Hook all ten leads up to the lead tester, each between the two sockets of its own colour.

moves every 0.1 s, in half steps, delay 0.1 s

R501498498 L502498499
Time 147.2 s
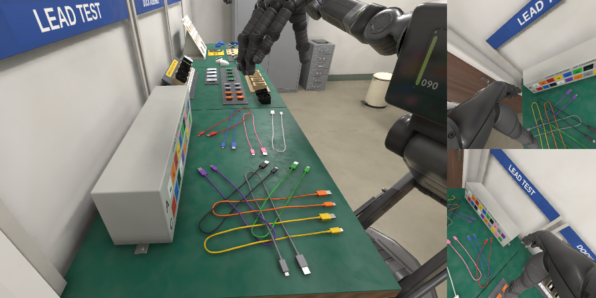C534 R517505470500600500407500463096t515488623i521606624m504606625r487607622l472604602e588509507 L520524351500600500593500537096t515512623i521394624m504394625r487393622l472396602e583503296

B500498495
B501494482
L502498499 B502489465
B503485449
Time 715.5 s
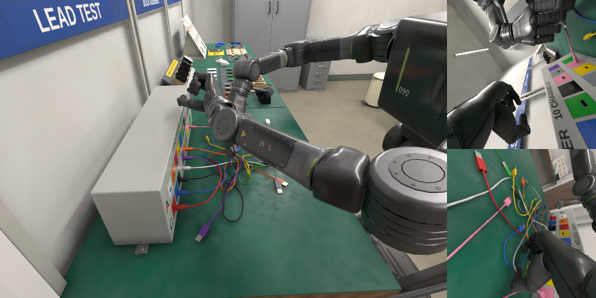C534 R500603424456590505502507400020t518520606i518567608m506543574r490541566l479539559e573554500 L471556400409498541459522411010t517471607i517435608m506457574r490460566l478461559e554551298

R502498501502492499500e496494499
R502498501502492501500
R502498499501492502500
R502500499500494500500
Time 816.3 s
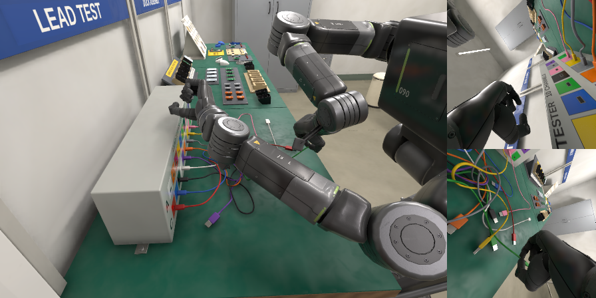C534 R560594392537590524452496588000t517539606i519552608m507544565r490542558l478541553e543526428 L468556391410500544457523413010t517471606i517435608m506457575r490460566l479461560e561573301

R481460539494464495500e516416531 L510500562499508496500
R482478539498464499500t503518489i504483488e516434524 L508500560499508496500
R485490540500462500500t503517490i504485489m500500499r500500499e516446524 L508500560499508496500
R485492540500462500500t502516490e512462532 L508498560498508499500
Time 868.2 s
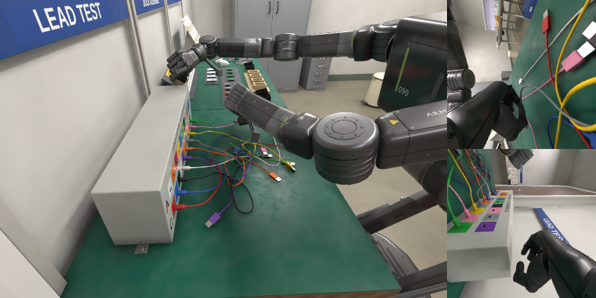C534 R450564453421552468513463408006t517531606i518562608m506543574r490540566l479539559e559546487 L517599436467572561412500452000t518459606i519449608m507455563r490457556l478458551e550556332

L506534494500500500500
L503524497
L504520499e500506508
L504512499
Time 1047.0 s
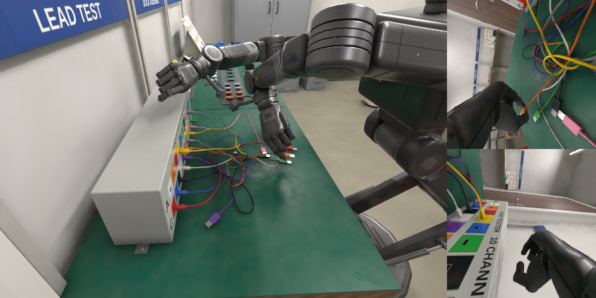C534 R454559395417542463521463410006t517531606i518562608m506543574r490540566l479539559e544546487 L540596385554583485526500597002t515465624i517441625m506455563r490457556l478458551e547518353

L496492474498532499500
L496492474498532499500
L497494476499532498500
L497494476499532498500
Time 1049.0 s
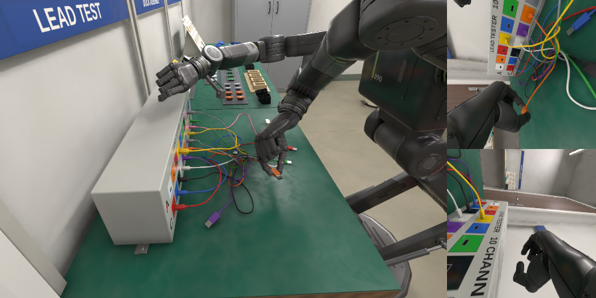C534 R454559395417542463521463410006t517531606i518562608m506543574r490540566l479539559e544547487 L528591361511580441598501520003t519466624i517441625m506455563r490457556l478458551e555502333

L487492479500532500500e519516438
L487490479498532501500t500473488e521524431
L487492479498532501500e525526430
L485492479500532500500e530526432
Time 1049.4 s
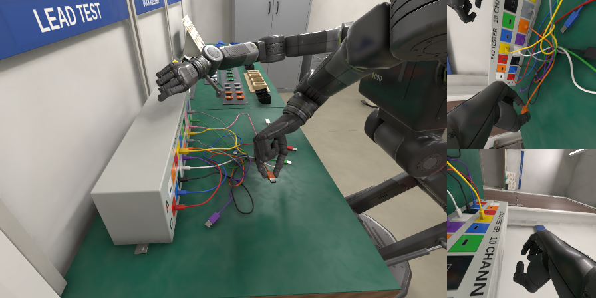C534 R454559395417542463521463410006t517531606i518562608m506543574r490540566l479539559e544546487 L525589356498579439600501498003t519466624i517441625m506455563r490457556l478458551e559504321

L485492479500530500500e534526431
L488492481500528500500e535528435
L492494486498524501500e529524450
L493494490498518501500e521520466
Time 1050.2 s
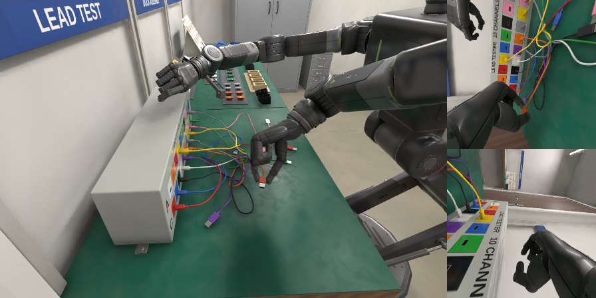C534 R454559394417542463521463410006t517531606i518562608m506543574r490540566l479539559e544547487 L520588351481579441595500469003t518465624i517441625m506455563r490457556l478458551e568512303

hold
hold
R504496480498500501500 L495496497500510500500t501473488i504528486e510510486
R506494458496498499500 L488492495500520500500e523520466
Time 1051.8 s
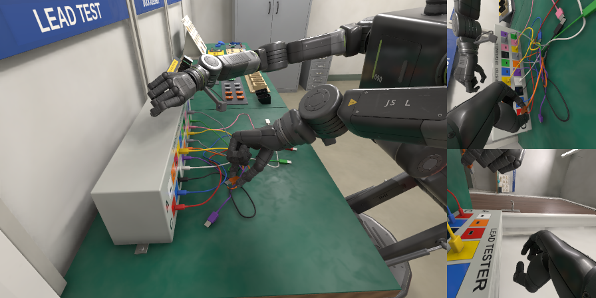C534 R456558370420542457523455414006t517531606i518562608m506543574r490540566l479539559e542549467 L505584346450579465557499418002t515465624i517441625m506455563r490457556l478458551e589519285

L470494503500538500500e492494507
L468496505500538500500e486492510
L469496507500536500500e480506510
L471496509500536500500e478524509
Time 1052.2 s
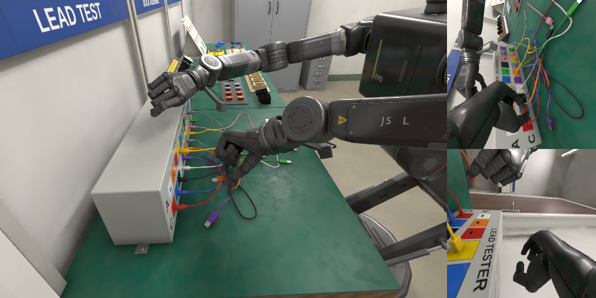C534 R456558370420542457523455414006t517531606i518562608m506543574r490540566l479539559e542549467 L497583346442579481531500405002t516465624i517441625m506455563r490457556l478458551e588518285

L469496509500536500500e477540507
R502496501 L465496509500536500500e472548511
L457498509498532501500t505473488i504528486e457540523
L447498510498528499500
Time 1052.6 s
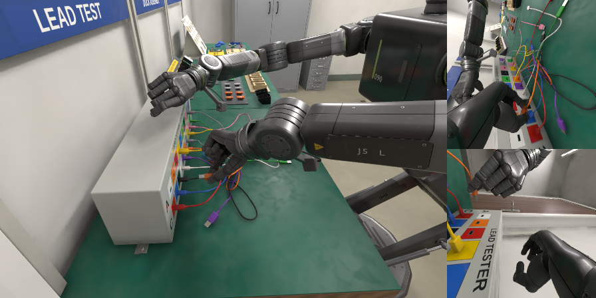C534 R456558370420542457523455414006t517531606i518562608m506543574r490540566l479539559e542549467 L491583347439579493511500401002t516465624i517441625m506455563r490457556l478458551e584524287

L445498510498520499500
L454500508498512499500
L473498506
L490496503
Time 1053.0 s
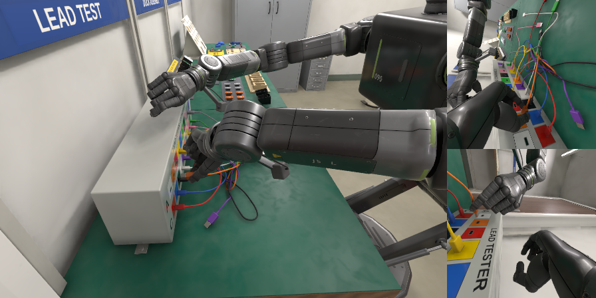C534 R456558370420542457523455414006t517531606i518562608m506543574r490540566l479539559e542549467 L480583349440580503493499400002t519465624i516441625m506455563r490457556l478458551e574529294

L501496502498500501500t500473488
hold
hold
hold
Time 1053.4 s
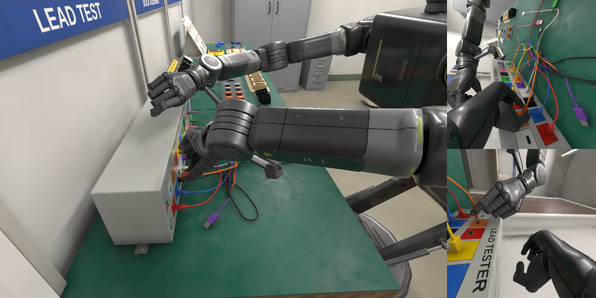C534 R456558370420541457523455414006t517531606i518562608m506543574r490540566l479539559e542549467 L478583350440580503492498400002t519465624i516441625m506455563r490457556l478458551e573530295

hold
L502496501t499473488
hold
hold
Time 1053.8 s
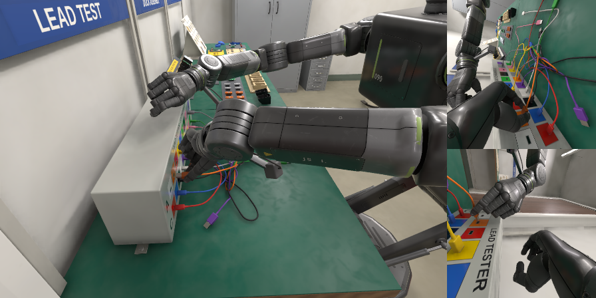C534 R456558370420542457523455414006t517531606i518562608m506543574r490540566l479539559e542549467 L478583350440580503492498400002t518465624i516441625m506455563r490457556l478458551e573530295

L501496504
hold
hold
L499496502503502495500
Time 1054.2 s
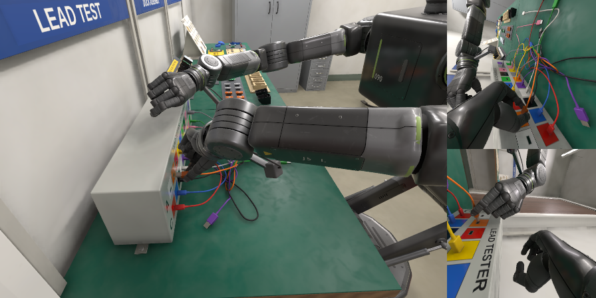C534 R456558370420542457523455414006t517531606i518562608m506543574r490540566l479539559e542549467 L478583350440580503492498400002t518465624i516441625m506455563r490457556l478458551e573529295

L497496503507504489500
L496496501
L496496501503502497500
L496498501t499473489i506529486
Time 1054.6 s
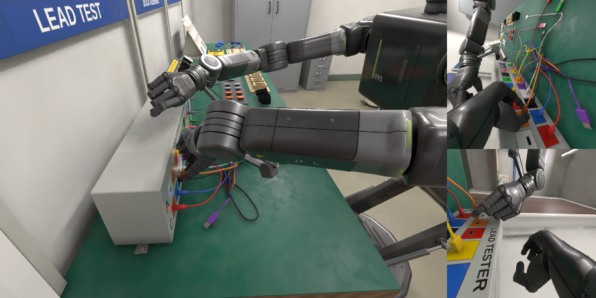C534 R456558370420542457523455414006t517531606i518562608m506543574r490540566l479539559e542549467 L477583350444583506491501400002t518465624i516441625m506455563r490457556l478458551e571531297

hold
L497496503
L496496501
L496496501
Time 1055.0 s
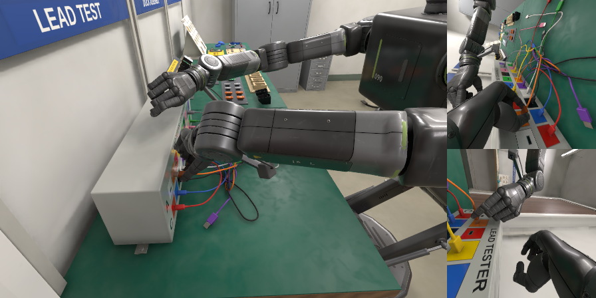C534 R456558370420541457523455414006t517531606i518562608m506543574r490540566l479539559e542549467 L477583350444583507490502400003t517466624i516441625m506455563r490457556l478458551e570531297

hold
L497496503
Lt499472488
hold
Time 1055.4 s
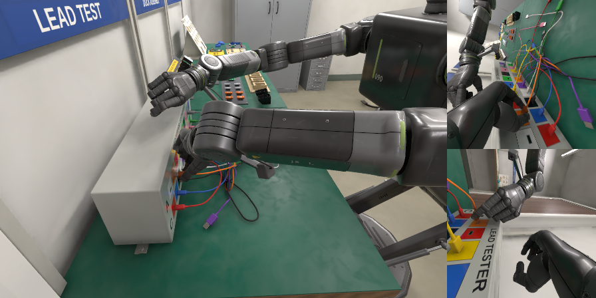C534 R456558370420541457523455414006t517531606i518562608m506543574r490540566l479539559e542549467 L476583350444583507490502400003t517466624i516441625m506455563r490457556l478458551e570531298

hold
hold
hold
hold
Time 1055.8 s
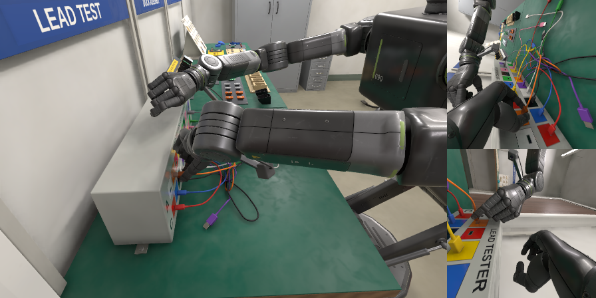C534 R456558370420541457523455414006t517531606i518562608m506543574r490540566l479539559e543549467 L476583350444583507490502400003t517466624i516441625m506455563r490457556l478458551e570531298

hold
hold
Lt498473488
hold
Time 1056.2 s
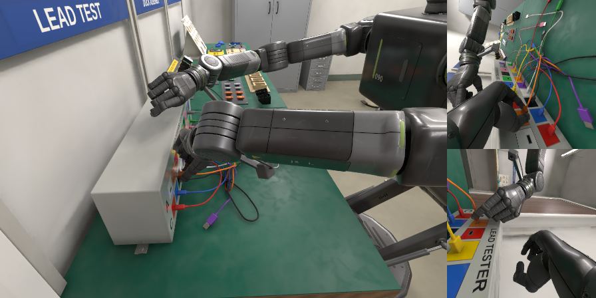C534 R456558370420542457523455414006t517531606i518562608m506543574r490540566l479539559e543549467 L476583350444583507490502400003t517466624i516441625m506455563r490457556l478458551e570531298

hold
L497496503
L495498504
L493498504
L493498504
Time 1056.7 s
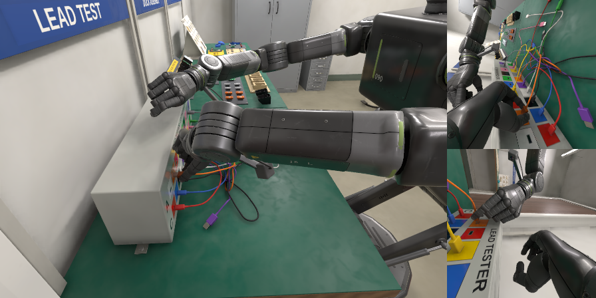C534 R456558370420542457523455414006t517531606i518562608m506543574r490540566l479539559e542549467 L476583350445583507490502400003t517466624i516441625m506455563r490457556l478458551e569531298

L490498503
L489498503
L490500503
L489498503
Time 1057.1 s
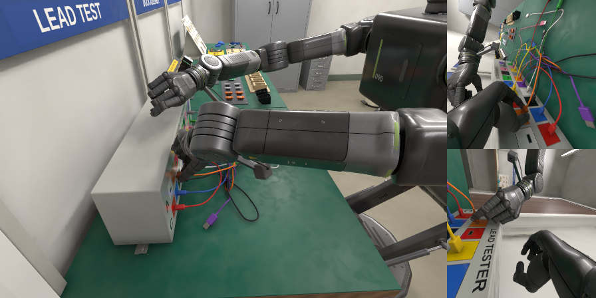C534 R456558370420541457523455414006t517531606i518562608m506543574r490540566l479539559e542549467 L475584350445583507490502400002t517465624i516441625m506455563r490457556l478458551e569532299

Lt497473488i506529485
hold
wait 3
L490498501t497469486i506532483
L490496501t497467484i506534481
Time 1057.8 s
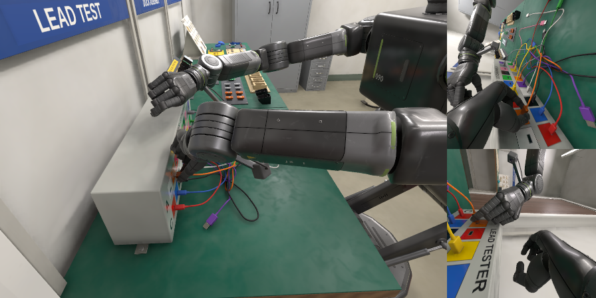C534 R456558370420541457523455414006t517531606i518562608m506543574r490540566l479539559e543550467 L475584350445583507490502401003t517466624i516442625m506455563r490457556l478458551e568532299

L488496502i506534481
L488496502
hold
L487496504
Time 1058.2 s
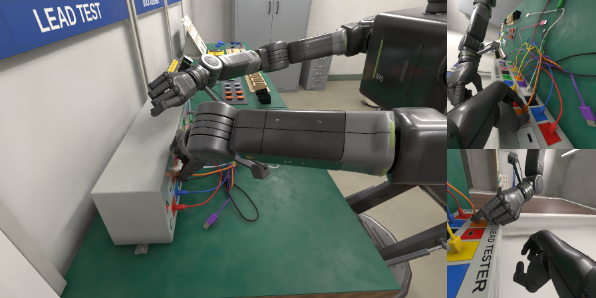C534 R456558370420541457523455414006t517531606i518562608m506543574r490540566l479539559e543550467 L474583350445583507490502401002t517466624i517442625m506455563r490457556l478458551e568532300

Lt497467484
L486498502
hold
Lt503466483
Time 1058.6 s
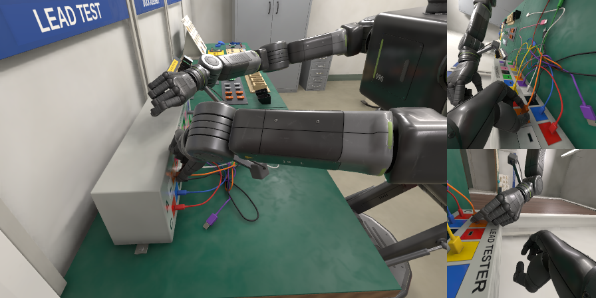C534 R456558370420541457523455414006t517531606i518562608m506543574r490540566l479539559e543550467 L474584350445583507490502401002t517466624i517442625m506455563r490457556l478458551e567532300

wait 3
Lt499467484
L492498502
hold
hold
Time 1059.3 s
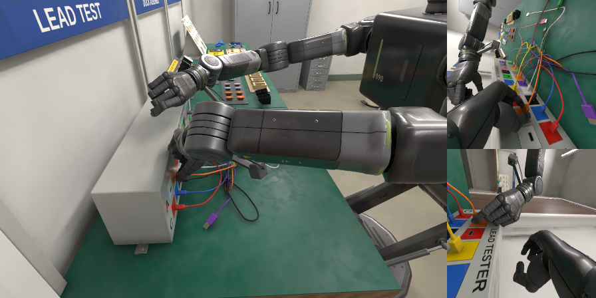C534 R456558370420541457523455414006t517531606i518562608m506543574r490540566l479539559e543550467 L473583350445583507490502401002t520465624i517441625m506455563r490457556l478458551e567532300

L496498501t498482494i502518493
L501496502t499500500i500501500e501492498
Lt500501500i500499500
Lt500501500i500499500
Lt500501499i500499499
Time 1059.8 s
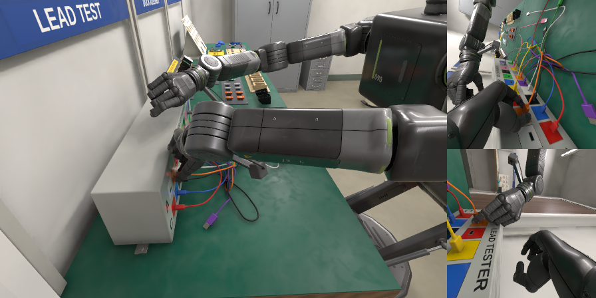C534 R456558370420542457523455414006t517531606i518562608m506543574r490540566l479539559e542550467 L473583350444583507490502400005t520467624i517439626m506455563r490457556l478458551e567531300

L505498503t500502500i500498500
L511498503500498500500t498505500i499495500m500501504r500502504l500502503
L518500503498494501500t496504500i499496500m500501506l500501503
L524498503497488505500i499498500m500500506r500502507l501503504
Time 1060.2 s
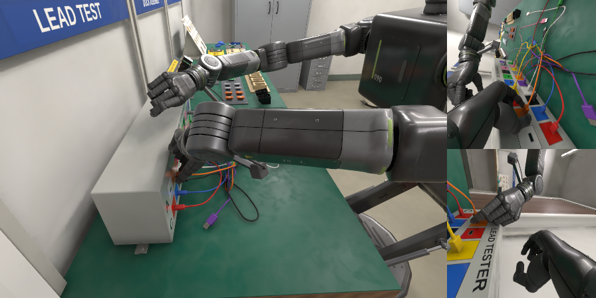C534 R456558370420542457523455414006t517531606i518562608m506543574r490540566l479539559e542549467 L474583350444583506491502400010t519471624i516436626m506456565r490458558l478459552e568531299

L531498505499486511500t497500500m500500504l501501505
L533496505500484515500i499500500m500499503r500500504l500500503
L531498505498486515500m500500502r500500502l500500503
L523498506499490511500m500500502r500500502
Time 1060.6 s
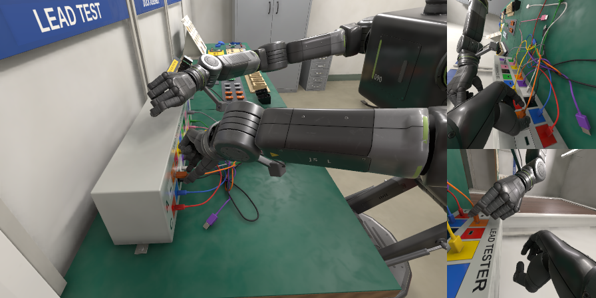C534 R456558370420541457523455414006t517531606i518562608m506543574r490540566l479539559e542549467 L479583350438578500501500400012t516472624i516434626m506456571r490459564l478460557e574529294

L516500506m500500502
Lm500500502r500500501l501500501
hold
Lm500500501
Lm500501501
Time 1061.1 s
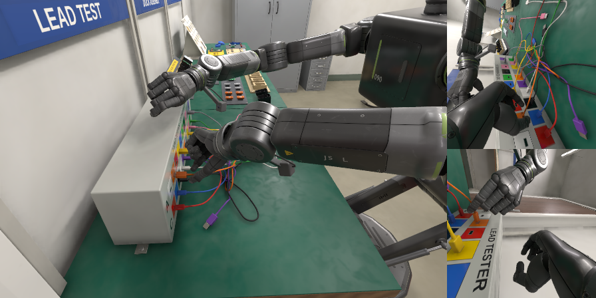C534 R456558370420542457523455414006t517531606i518562608m506543574r490540566l479539559e542549467 L482584351436576498504500400012t515472624i515434625m507456573r490459566l479461559e577527291

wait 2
L500496500t499496500i500505500
L498498499
L496498499t500496500i501506500
L496498501t500496500i500506500
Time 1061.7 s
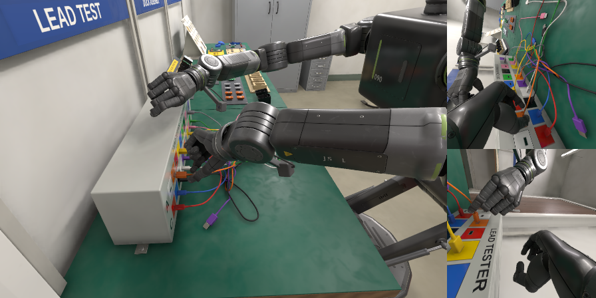C534 R456558370420542457523455414006t517531606i518562608m506543574r490540566l479539559e542549467 L481584350436577498504500400006t515469624i515438626m507457574r490459566l479461559e577527291

Li500506500
Lt500497500i501506500
Lt500496500i501506499
Lt500496500i501506499
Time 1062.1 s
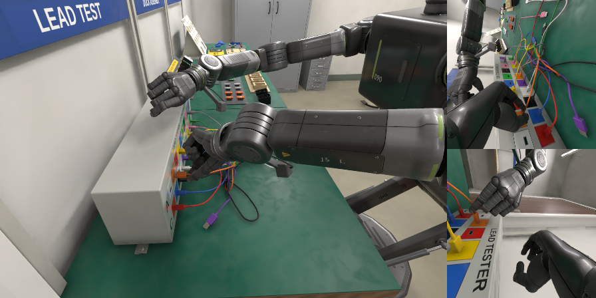C534 R456558370420542457523455414006t517531606i518562608m506543574r490540566l479539559e542549467 L480584350436577498504500400000t515465624i516445626m507457574r490459566l479461559e577528292

L498496501t500496500i501506499
L496496501t500496500
L492498500t500495500i501505499
L490498501t500493500i500501500
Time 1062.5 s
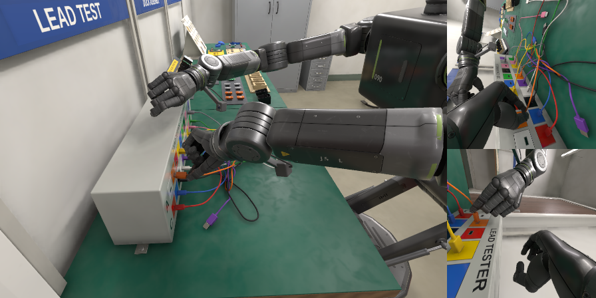C534 R456558370420541457523455414006t517531606i518562608m506543574r490540566l479539559e542549467 L480583350436577498504500400000t515463625i517448626m507457574r490459566l479461559e576528292

L487500500t500493498i501506498
L485500500t501486495i502514495m500500498r500500498l500500498
L485500500t501479491i503521491m500500497r500500497
L485498500t501476490i503522489m500500497l501500497
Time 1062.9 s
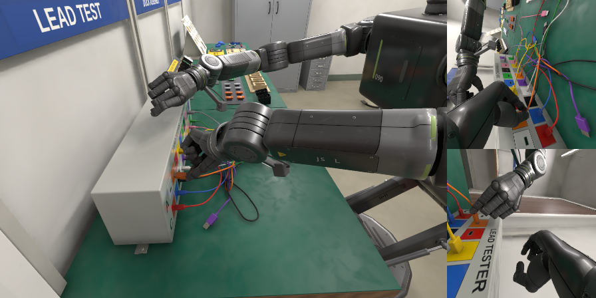C534 R456558370420541457523455414006t517531606i518562608m506543574r490540566l479539559e542550467 L479584350436577498504500400000t516462625i518451625m507457573r490459565l479461558e575529293

L484498501m500500497r500500497
L482498501m500500497r500500497l501499498
L480498502m500500497l500500498
L482494501m500500497r500500497l500500498
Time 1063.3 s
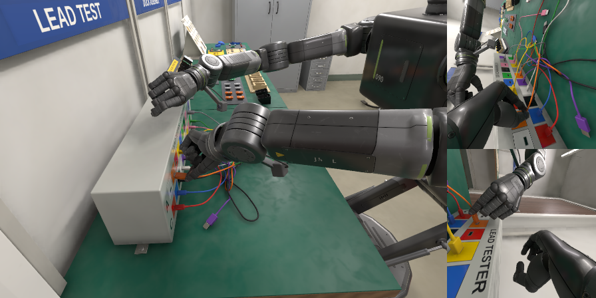C534 R456558370420541457523455414006t517531606i518562608m506543574r490540566l479539559e542550467 L478584350437577498504500400000t517461625i518450625m507457569r490460561l479460555e575529293

L485496498m500500497l500500498
L484496496m500500497r500499497l500499498
Lm500500497l500499498
L485498500m500499498e494496506
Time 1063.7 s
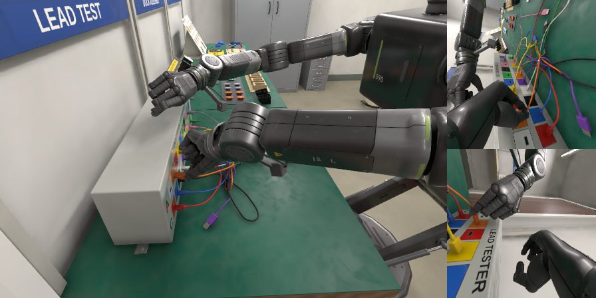C534 R456558370420541457523455414006t517531606i518562608m506543574r490540566l479539559e542550467 L478584350437577498504500400000t517461625i518451625m507457565r490459558l479460552e574529294

L484498501r499499499l500499499
Lm500499499
Li503521490m500499499r500499499
Lr500499499
hold
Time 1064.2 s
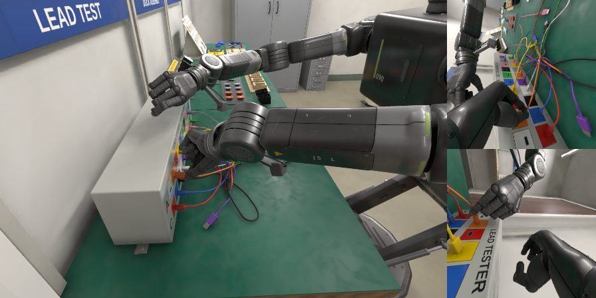C534 R457558370420541457523455414006t517531606i518562608m506543574r490540566l479539559e542550467 L478584350437578498504500400000t516461625i517451625m507455563r490458556l478458551e574528294

hold
L489496499
L498496499
L504494499
L508492500
L509492502
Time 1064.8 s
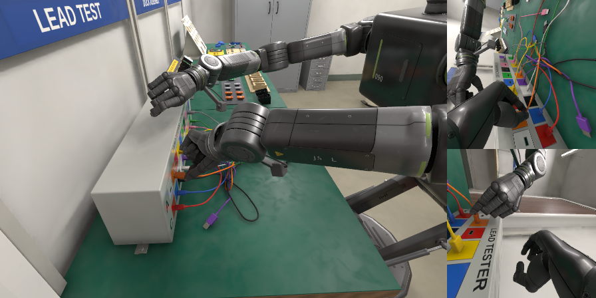C534 R456558371420542457523455414006t517531606i518562608m506543574r490540566l479539559e542550467 L479584350436577498504500400000t516461625i517451625m507455563r490457556l478458551e575528293

L507492502
L501496502t501479492i503518492
L494496502t500485495i502512495r500499499
L492496502t500487496i502510496
